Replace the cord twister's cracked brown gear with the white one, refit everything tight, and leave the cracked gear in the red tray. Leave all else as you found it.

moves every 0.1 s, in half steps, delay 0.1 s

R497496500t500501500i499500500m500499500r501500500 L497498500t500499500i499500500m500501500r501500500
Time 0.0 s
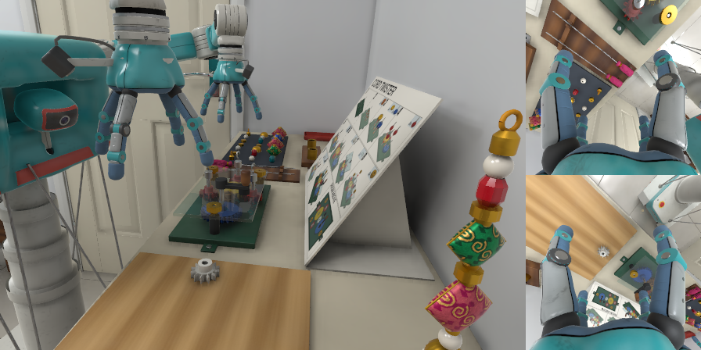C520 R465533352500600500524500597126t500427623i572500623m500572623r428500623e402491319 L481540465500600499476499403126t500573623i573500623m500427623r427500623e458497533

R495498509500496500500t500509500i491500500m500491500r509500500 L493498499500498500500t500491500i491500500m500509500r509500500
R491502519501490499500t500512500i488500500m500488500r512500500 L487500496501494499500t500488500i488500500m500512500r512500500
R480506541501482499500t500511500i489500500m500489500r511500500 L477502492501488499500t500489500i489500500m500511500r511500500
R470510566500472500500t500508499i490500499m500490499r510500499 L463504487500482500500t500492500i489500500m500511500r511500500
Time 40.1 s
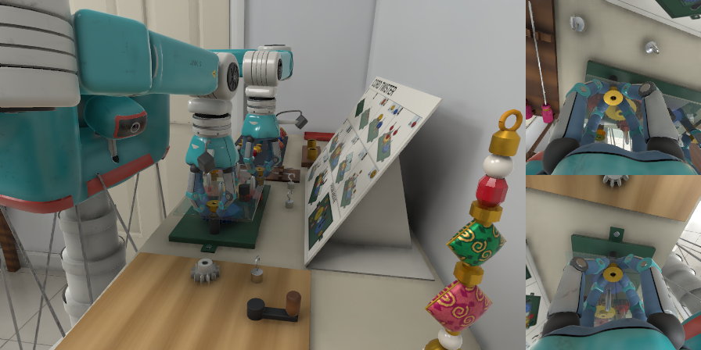C520 R480565381500600500419500559020t500483622i516500622m500516622r483500622e452502315 L500564427500600500587500450020t500517623i517500623m500483622r483500623e508509500

R499496499501380499500 L499496501500380500500
R499496499500380500500 L499496501500380500500
R499496499499382499500 L499496501500382500500
R499496499499390499500t500508496i490500495m500489495r510500495 L499496501501390499500t500493496i488500494m500511495r511500494
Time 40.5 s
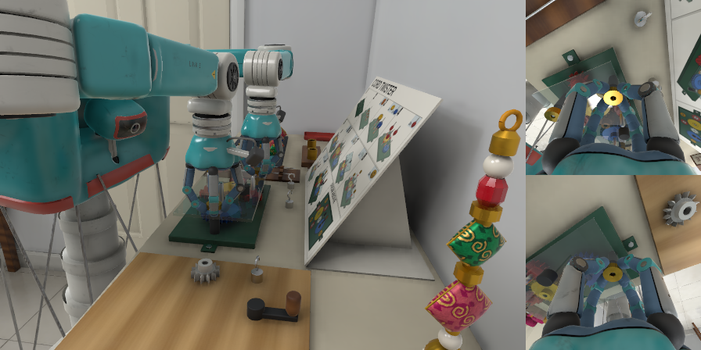C520 R480565381500600500403500474020t500483623i516500622m500516622r483500622e452503315 L500564427500600500593500537020t500516622i517500623m500483622r483500623e508509500

R499496499500404500500t500501500i499500500m500499500r501500500e500502500 L499496501501406499500t500501500i499500500m500501500r501500500
R500496500500452500500t500499500i501500500m500502500r499500500 Lt500502500i501500500m500499500r499500500
R500496500500520500500t500498500i502500500m500503500r498500500 L499496501499520499500t500503500i502500500m500498500r498500500
R499498499500574500500t500497499i503500499m500504499r497500499 L499498501500574500500t500503500i503500500m500497500r497500500
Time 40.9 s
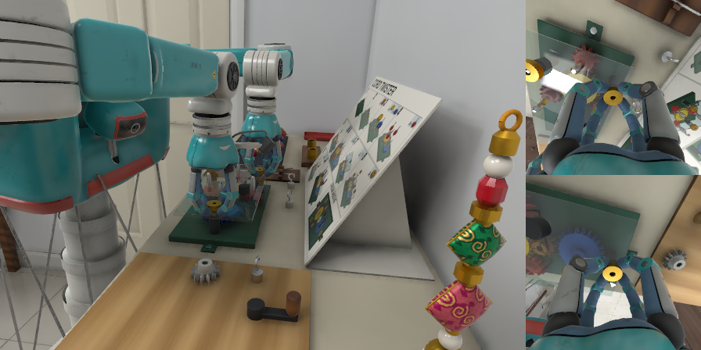C520 R480565381500600500437500422023t500481623i518500623m500517623r481500623e452504315 L500564427500600500553500585023t500518623i518500624m500481623r482500623e508508500

R497498500500602500500t500497500i504500500m500503500r497500500 L497498500500602500500t500504500i505500499m500495499r495500499
R499498501500614500500i503500500r497500500e499490499 L497498500500614500500t500504501m500495500r495500500
R499496501500618500500i503500500m500502500 L497496500500618500500t500503500i504500500m500497500
R499496501500620500500t500499500i502500500m500502500 L497496500501620501500t500502500
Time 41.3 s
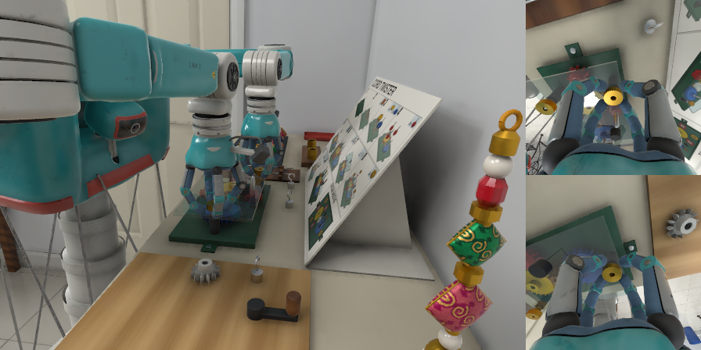C520 R480565381500600500402500479029t500478623i521500622m500521622r478500622e452503315 L500564427501600500595500533032t500522623i522500623m500477622r478500623e508509500

R499498501500620500500t500498500i502500501m500503501 L499498499501620501500
R499498501500620500500i502500501r499500501 L500498500500620500500
R499498501500620500500e500494500 L499498501500620500500
R497496500500618500500 L499496501500618500500
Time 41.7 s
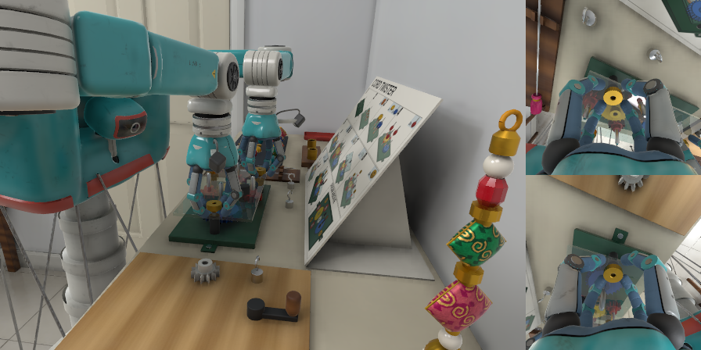C520 R480565381500600500423500564034t500476623i523500623m500523623r477500623e452503315 L500564427500600500584500446035t500524623i524500623m500476623r476500623e508510500

R499496499500618500500 L497496500500618500500
R499498501501620501500e500490503 L499498501500620500500
R499498501501620501500 L499498501500620500500
R499498501500620500500 L499498501500620500500
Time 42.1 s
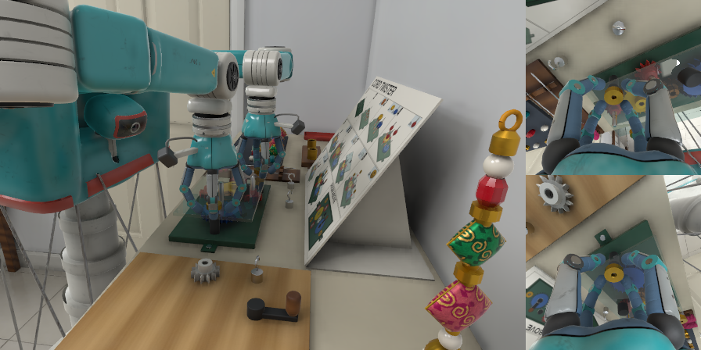C520 R480565381500600500501500600034t500476623i524500623m500524623r476500623e451501316 L500564427500600500511500401035t500524623i524500623m500476623r476500623e508510500

R499498499500618500500 L499498499500618500500
R497498500500620500500 L499496499500620500500
R497498500500618500500e500488503 L497496500500618500500e500494500
R499496501501620501500 L499498501500620500500
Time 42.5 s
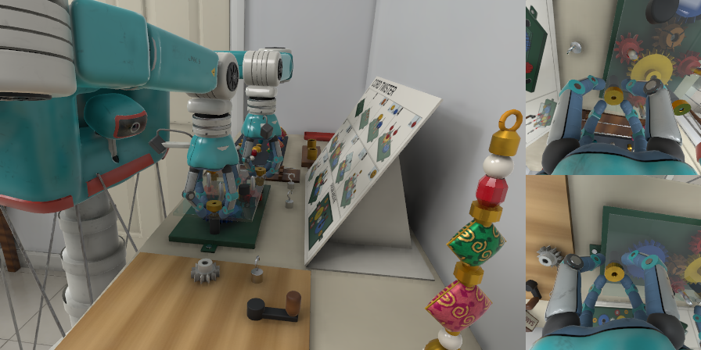C520 R480565381500600500578500562034t500476623i524500623m500524623r476500623e451500316 L500564427500600500430500429035t500524623i524500623m500476623r476500623e508511500

R499496501501620501500 L499498501500620500500
R500498500500620500500 L500498500501620501500
R500498500500618500500e500490503 L500496500501618501500
R497498500500618500500t500505500i495500500m500495500r505500500 L497496500500618500500t500496500i495500500m500507500r505500500
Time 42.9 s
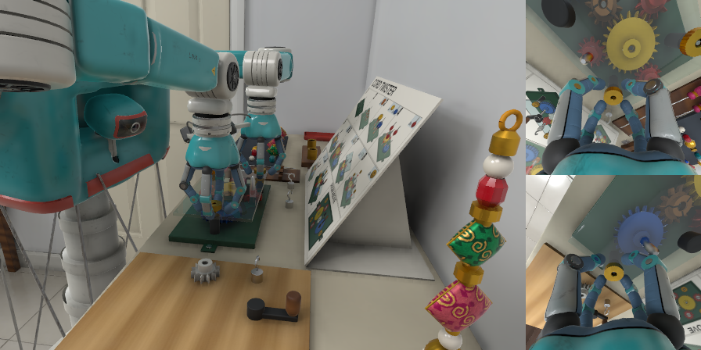C520 R480565381500600500597500477034t500476623i524500623m500524623r476500623e451498316 L500564427500600500401500511035t500524623i524500623m500476623r476500623e508511500

R497498500500620500500 L497498500500620500500m500509500
R497498500500610500500t500505500i495500500m500495500r506500500 L497498500500610500500t500496500i495500500m500504500r505500500
R499498501501594501500t500505500i495500500m500495500r501500500e499490501 L500496500500594500500t500496500i495500500m500504500r505500500
Rt500504498i495500498m500495498r509500496 L499496501500548500500t500496500i495500500m500499500r505500500
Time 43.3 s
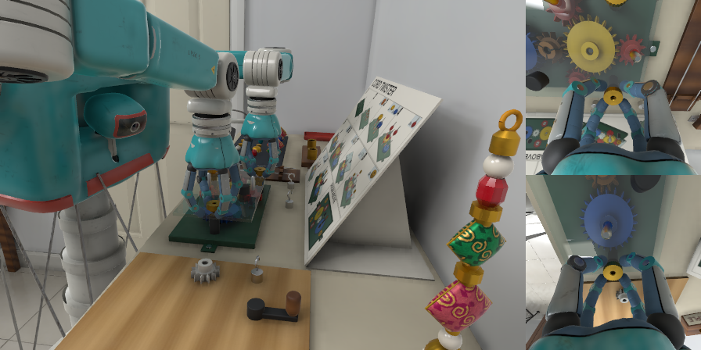C520 R480565380500600499546499411027t500479624i520500623m500520623r476500625e451496316 L500564427500600500444500583025t500520623i520500623m500482623r480500623e508511500

R500498511501482499500t500512495i486500493m500487494r520500491 L500498503500480500500t500498500
R502498513501428499500t500519491i479500488m500481489r528500486 L500498503499428499500t500495498i492500496m500508497r509500496
R500498508501398499500t500519491i478500488m500483490r530500485 L499496501499398499500t500490495i483500491m500517492r516500491
R499496507503386500500t500517491i479500488r523500487 L499496501500384500500t500489494i482500489m500517491r517500490
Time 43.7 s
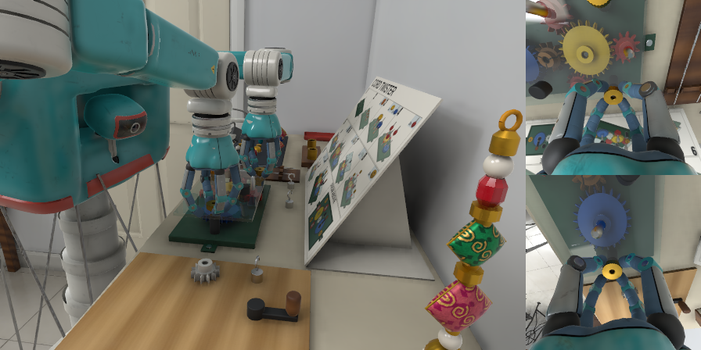C520 R480565380500600499550499413021t500479624i518500623m500513621r479500624e451496316 L500564427500600500441500580024t500519623i518500624m500482623r482500624e508511500

R496496507500380500500m500484490r515500491e501506499 L499496501500380500500t500490495i484500491m500514493r515500492
R494496506500378500500r515500492e503504503 L499496501499382499500
R493494504500378500500t500516492e501504501 L497494500499382499500
R492494503500376500500e500510497 L497494500500380500500
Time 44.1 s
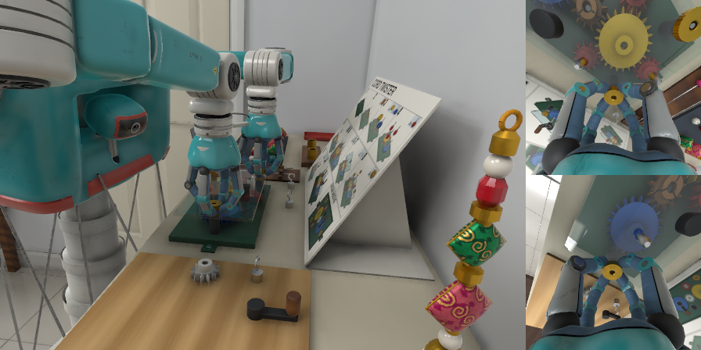C520 R481565381500600500598500481020t500480623i518500622m500513621r485500621e451497316 L500564427500600500400500507021t500518623i517500623m500484622r483500623e508511500

R490494502500378500500e498506496 L497494500500380500500
R492494500500378500500 L497494500500380497500t500490495i483500492m500514493r516500492
R490494499497378500500m501483490 L497494500500380497500t500488494i481501490m500516492r518501490
R491494497497376500500m501483490 L497494500500380500500t500486492i479501488m500518490r520501488
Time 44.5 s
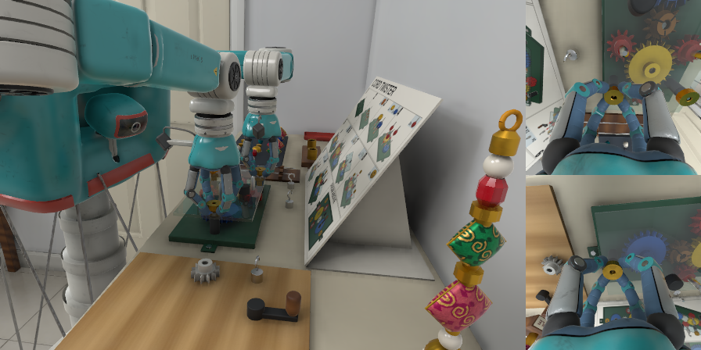C520 R481565382501600501577499564020t500480623i518500623m500513621r485500621e451499316 L500564427500600500432500426021t500518623i517500623m500484622r483500623e508510500

R491494495497378500500m502483489 L500494500500382500500i478501487m500519489r521501487e500490500
R493494493499378499500m502483489 L500492500499380499500i478501487
R494494492499378499500m502483489e496502496 L499492501500380497500i479501488r521501488
R497494492497378500500i479501488m502482489r516501491e498500496 L500492500501380499500
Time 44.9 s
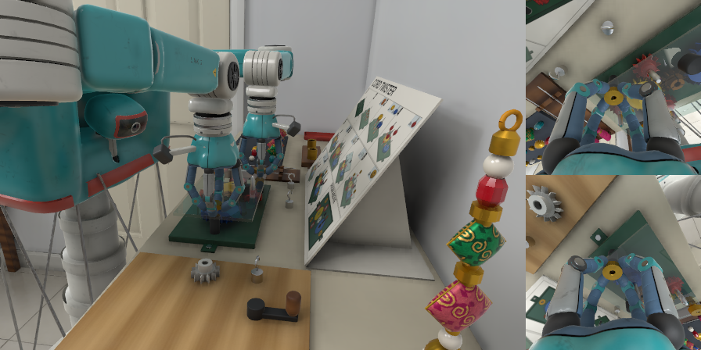C520 R481565382501600501497499600020t500480623i518500622m500514621r485500622e452502316 L500564427500600500515500401020t500517622i517500623m500484622r483500623e508509500

R497494492497380500500i479501488m502482489r516501491e498502496 L500492500500382500500
R498492490499380499500i479501488m502482489r516501491e497502494 L500492500499382499500
R500492492499380499500i479501489m503483489r516501491e497500494 L500492500500380500500
R501492493497380497500i480501489m503482489r516501491 L500492500500380500500
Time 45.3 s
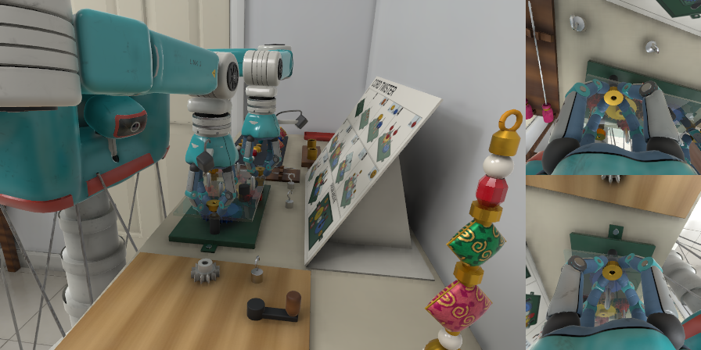C520 R480565382500600501420499560020t500480623i518500622m500514621r485500622e452502316 L500564427500600500587500450020t500517622i517500623m500484622r483500623e508509500

R504492493499378499500i480501489m503483489r516501491 L499496501501382499500
R503492494500378497500i480501489m503483490r516501491 L499498501501380499500t500487493i479501488r521501488
R504494496500378497500i480501489m503483490r516501491 L500498500500380500500i479501488r521501488
R506494497500388497500i480501489m503484490r516501491e499500499 L500498500500390500500i479501488r521501488
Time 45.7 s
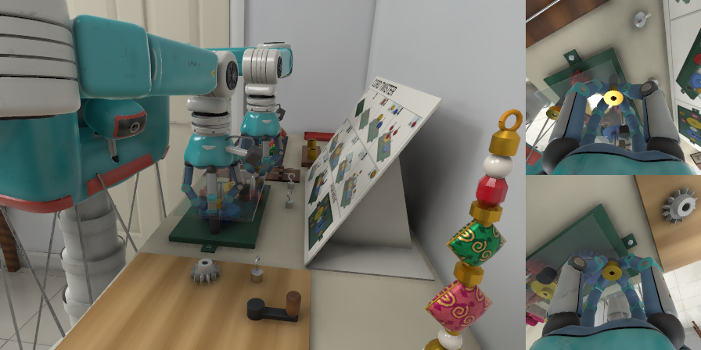C520 R479564381500600501403500475019t500480623i517500622m500513620r485500621e452504315 L500563427500600500593500537020t500517622i517500623m500484622r483500623e508508500

R506494500500402497500i481501489m503484490r516501491 L499496501500406500500i479501487r521501487
R506494500500430497500t501513494i486501492m503482489r517501491 L499496501499434499500i479501487r521501487
Rt501510495i487502493m503481488r518502490 L499500501500470500500t500489495i482502490m501516492r518502490
R504494501501490499500i487502493m503481488r518502489 Lt500491496i484502492m501514493r515502492
